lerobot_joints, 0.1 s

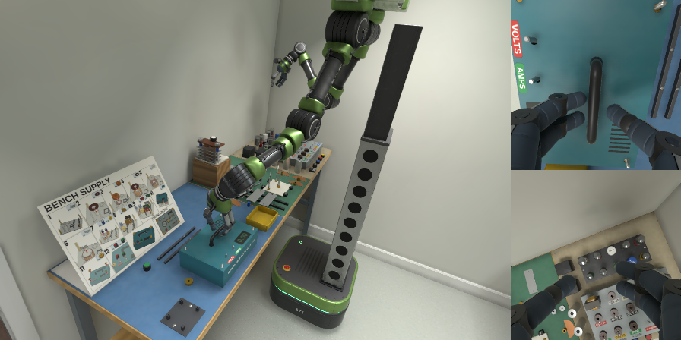R joints 17 12 127 48 -110 110, 534 -265 1243, 37 -4 -93, -26 -96 -6, 42, tips 0 -30 145, 12 29 147, -12 29 146. L joints 77 26 53 41 -73 92, 272 730 916, 0 0 -100, 100 -1 0, 21, tips 0 20 145, 12 -19 147, -12 -19 146. Torso joints 828. Base. Camera -145 1382 1556, 37 -81 -46, -88 -46 9
{"right_j1.pos": 16.7, "right_j2.pos": 12.0, "right_j3.pos": 127.5, "right_j4.pos": 47.6, "right_j5.pos": -109.8, "right_j6.pos": 109.9, "right_grip.pos": 33, "right_thumb_x.pos": 0.0, "right_thumb_y.pos": -29.9, "right_thumb_z.pos": 145.3, "right_index_x.pos": 11.5, "right_index_y.pos": 29.0, "right_index_z.pos": 146.9, "right_middle_x.pos": -11.5, "right_middle_y.pos": 28.8, "right_middle_z.pos": 146.3, "left_j1.pos": 76.7, "left_j2.pos": 25.5, "left_j3.pos": 52.7, "left_j4.pos": 41.0, "left_j5.pos": -73.0, "left_j6.pos": 91.9, "left_grip.pos": 17, "left_thumb_x.pos": 0.0, "left_thumb_y.pos": 19.9, "left_thumb_z.pos": 145.3, "left_index_x.pos": 11.5, "left_index_y.pos": -18.6, "left_index_z.pos": 146.6, "left_middle_x.pos": -11.5, "left_middle_y.pos": -18.7, "left_middle_z.pos": 146.3, "t1.pos": 827.7, "forward.pos": 0.0, "left.pos": 0.0, "turn_left.pos": 0.0}

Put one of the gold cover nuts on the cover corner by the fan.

{"right_j1.pos": 16.6, "right_j2.pos": 12.0, "right_j3.pos": 127.5, "right_j4.pos": 47.6, "right_j5.pos": -109.8, "right_j6.pos": 109.9, "right_grip.pos": 33, "right_thumb_x.pos": 0.0, "right_thumb_y.pos": -30.1, "right_thumb_z.pos": 145.3, "right_index_x.pos": 11.5, "right_index_y.pos": 28.7, "right_index_z.pos": 146.9, "right_middle_x.pos": -11.5, "right_middle_y.pos": 28.6, "right_middle_z.pos": 146.2, "left_j1.pos": 76.7, "left_j2.pos": 23.9, "left_j3.pos": 60.7, "left_j4.pos": 39.9, "left_j5.pos": -77.9, "left_j6.pos": 96.3, "left_grip.pos": 17, "left_thumb_x.pos": 0.0, "left_thumb_y.pos": 19.7, "left_thumb_z.pos": 145.3, "left_index_x.pos": 11.5, "left_index_y.pos": -18.8, "left_index_z.pos": 146.5, "left_middle_x.pos": -11.5, "left_middle_y.pos": -18.1, "left_middle_z.pos": 146.3, "t1.pos": 827.7, "forward.pos": -0.1, "left.pos": 0.2, "turn_left.pos": 0.0}
